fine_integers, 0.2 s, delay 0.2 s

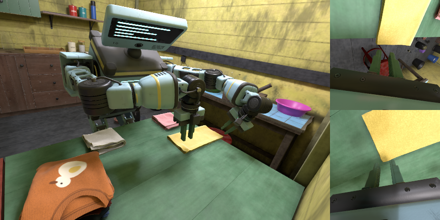R 560 13 855, 5 8 -100, 20 98 8, 24. L 592 276 822, -50 3 -86, -86 7 50, 18. Base. Camera 888 -439 1203, -66 63 -41, 65 75 12
56049,1253,85538,3090,30850,1238,2419,59205,27567,82231,18467,-20076,-5305,1789,0,0,0

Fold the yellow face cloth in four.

55550,-1457,86668,5477,30590,1355,2719,58738,28269,82408,19360,-18597,-4915,1788,-14,-2,0
